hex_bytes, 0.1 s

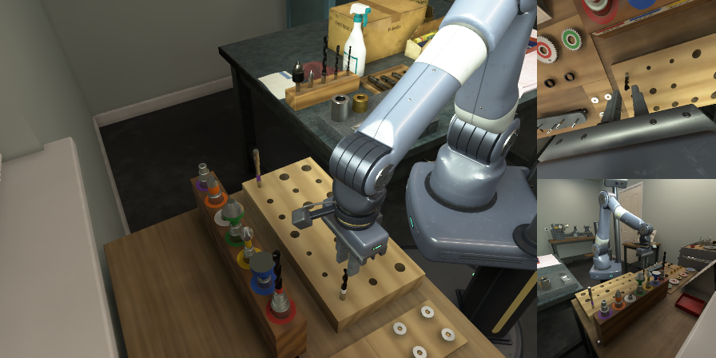R 105 554 385, -1 100 -1, -46 0 89, 21. Base. Camera 1506, -4 67 74, 100 6 0

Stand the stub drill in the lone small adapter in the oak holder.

807804889800800800CF6800800800
